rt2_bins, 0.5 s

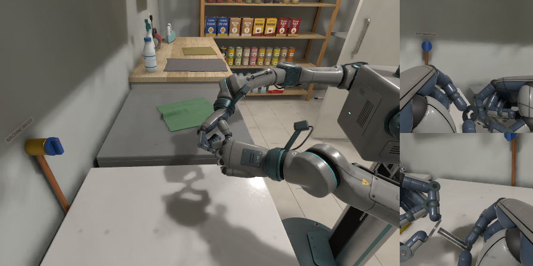R 581 282 112, -37 65 -66, 87 50 0, 0, tips 17 35 104, 19 60 105, 7 32 70, -8 29 64, -17 31 57. L 566 308 146, 38 -67 -64, -92 -22 -32, 0, tips 18 -32 105, 18 -62 104, 7 -32 71, -8 -29 64, -17 -31 57. Camera 557 735 488, 14 -82 -56, -98 -18 1

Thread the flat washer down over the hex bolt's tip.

0 128 128 128 128 128 128 253 128 128 128 128 128 128 128 128 128 128 128 128 128 128 128 130 125 124 128 128 128 255 128 128 128 128 128 128 128 128 128 128 128 128 128 128 128
